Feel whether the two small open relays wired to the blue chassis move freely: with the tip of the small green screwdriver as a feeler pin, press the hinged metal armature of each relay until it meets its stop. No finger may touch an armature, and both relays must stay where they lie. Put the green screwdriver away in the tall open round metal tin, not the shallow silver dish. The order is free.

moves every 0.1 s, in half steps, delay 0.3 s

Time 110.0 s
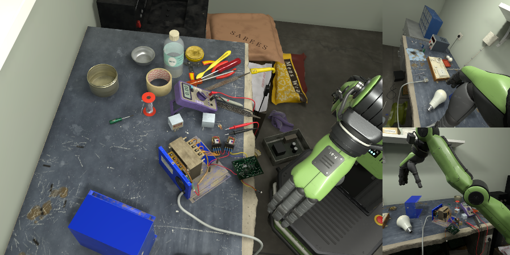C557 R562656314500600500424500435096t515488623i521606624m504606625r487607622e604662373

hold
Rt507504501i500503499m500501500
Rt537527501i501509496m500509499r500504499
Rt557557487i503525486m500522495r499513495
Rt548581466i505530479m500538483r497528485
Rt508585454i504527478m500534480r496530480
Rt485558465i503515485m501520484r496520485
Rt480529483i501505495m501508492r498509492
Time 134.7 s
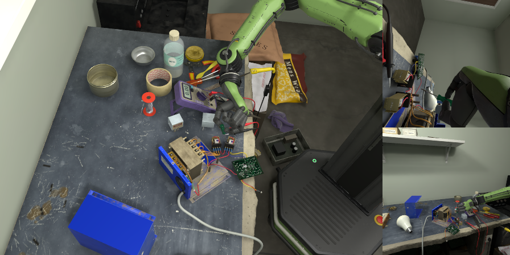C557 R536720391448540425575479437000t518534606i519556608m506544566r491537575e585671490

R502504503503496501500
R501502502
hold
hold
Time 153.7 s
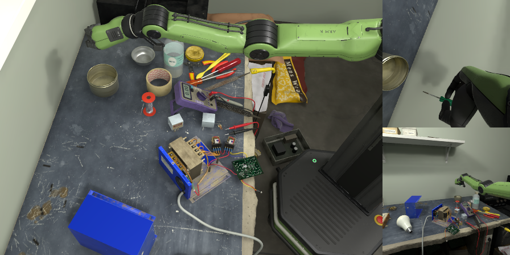C557 R441691453445547569424506436000t518535606i519556608m506544566r490534599e557673435

R502510499e500512500
R500524500e500526500
R500540500e500540500
R500550500e500548500
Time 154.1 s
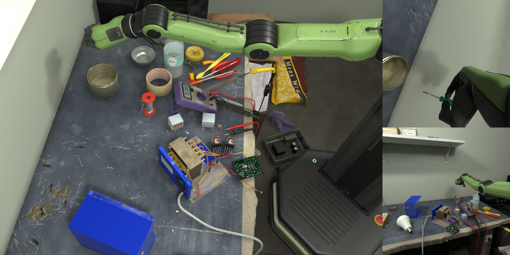C557 R441691453445547570424507436000t518535606i519556608m506544566r490534599e557674435

R500556500e500550500
R500552500e500548500
R502546499e500546500
R502536499e500540500
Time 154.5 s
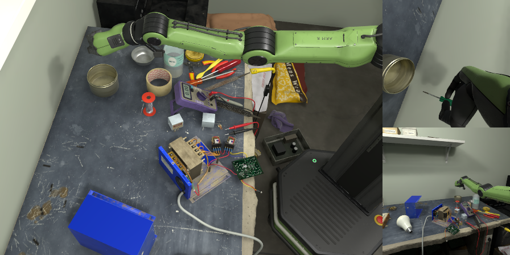C557 R441700453446547570424507436000t518535606i519556608m506544566r490534599e557683436

R500524500e500532500
R500508500
hold
hold
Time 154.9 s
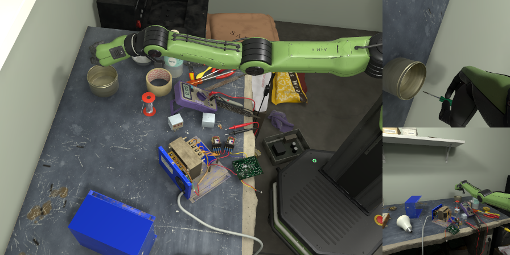C557 R441710453445547570424507436000t518535606i519556608m506544566r490534599e557692435

hold
hold
R498518501
R498534501501498497500
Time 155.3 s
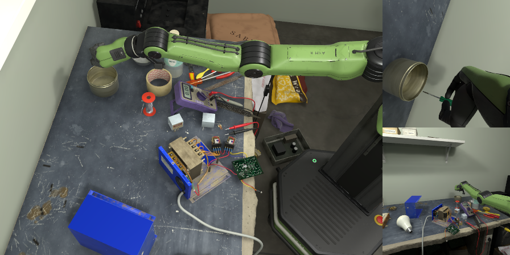C557 R441710453445547569424506436000t518535606i519556608m506544566r490534599e557692435

R498550501
R498554501
R500554500
R500546500498498501500
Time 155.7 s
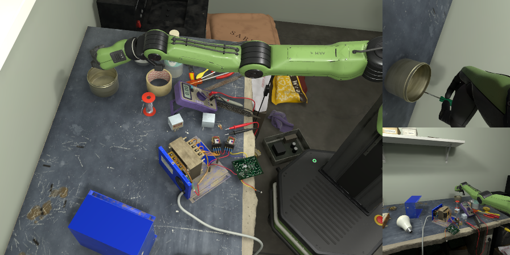C557 R440715453446547569424507435000t518535606i519556608m506544566r490534599e556692435

R501536497
R501526497
R502520499
R500512500
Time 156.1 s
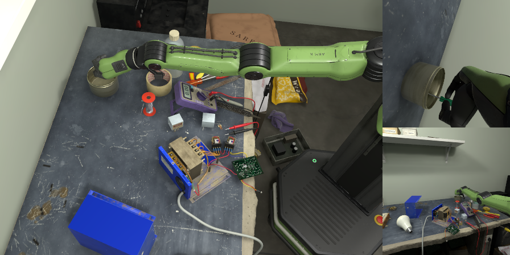C557 R440725454445548569425507435000t518535606i519556608m506544566r490534599e557693434

R500510500500500500500e500494500
R500506500e500484500
R502500499e499486498
R502506499500500500500
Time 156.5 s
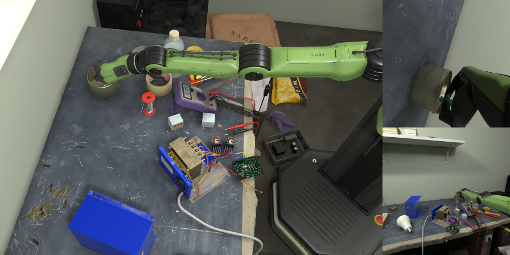C557 R440730453445548568425507434000t518535606i519556608m506544566r490534599e556694434

hold
hold
hold
Ri500498499
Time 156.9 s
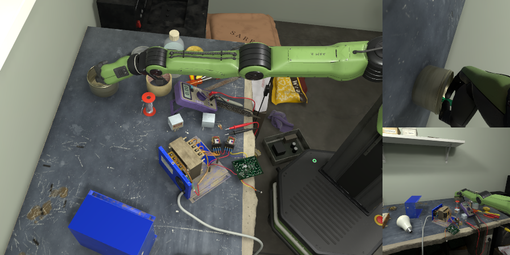C557 R441730453444548568425506434000t518535606i519556608m506544566r490534599e556692433

Rt500501500i500499500
Rt500499500i500501500
Rt500497500i500502500
Rt500496501i500504499
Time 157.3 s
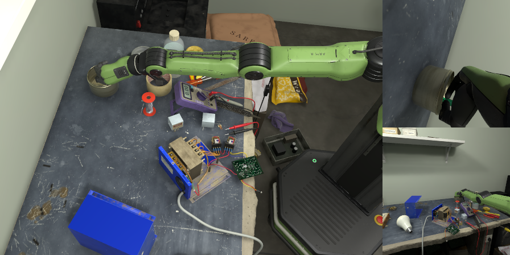C557 R441730453444548568425506434000t518535606i519556608m506544566r490534599e556692433

Rt500493500i499509499m500500502r500498490
Rt499494500i498510500m500499505r500499480
R500500500t499495500i499507500m500500505r500503475
Rm500500505r500505481
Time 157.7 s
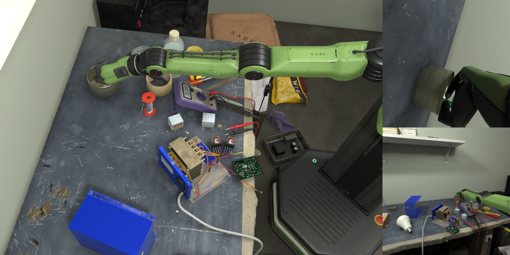C557 R440730453444548568425506434006t518531607i519559608m506544566r490534599e556692433

Rr501503492
Rr500503495
Rm500500501r500502497
Rr500502497
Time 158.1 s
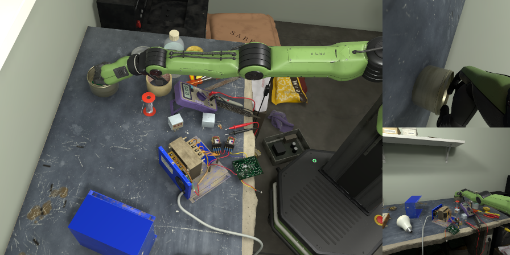C557 R440730453444548568425506434016t517525606i517568608m506544573r490537571e556692433

hold
Rr500501499
hold
Rt501500500
hold
hold
Rt501501500
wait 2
R499486498
R500466496500502500500
R504442491503504501500
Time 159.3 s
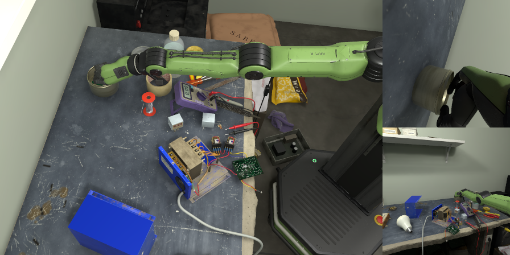C557 R441730453444548568425506434015t517526606i517568608m506544574r490540566e556692433

R511428484t499500500
R515422479
R518424477500502500500
R519434481
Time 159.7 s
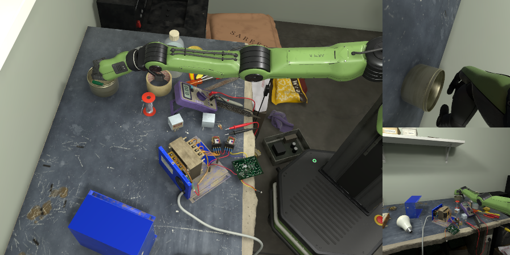C557 R441720451445547569424507435015t518526606i517568608m506544574r490540566e558697435

R518444484
R516456488
R513466490
R508480495
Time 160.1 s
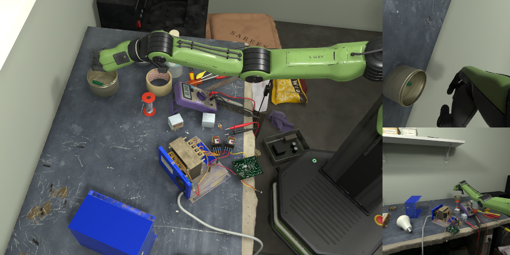C557 R445704447446547570423507436015t517526606i517568608m506544574r490540566e558698436

hold
hold
hold
hold
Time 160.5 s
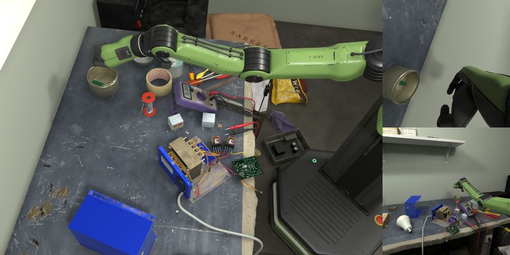C557 R447701446446547570423507436015t517526606i517568608m506544574r490540566e558698436

hold
hold
hold
hold
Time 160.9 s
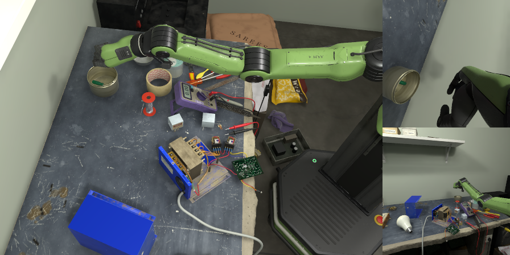C557 R447701446446547570423507436015t517526606i517568608m506544574r490540566e558698436

hold
hold
hold
hold
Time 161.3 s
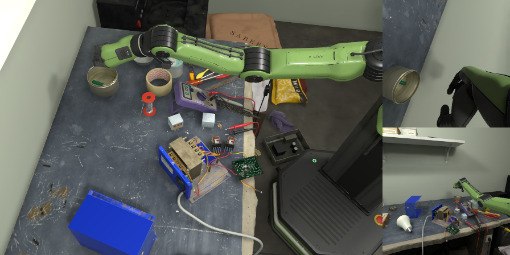C557 R447701446446547570423507436015t517526606i517568608m506544574r490540566e558698436

done
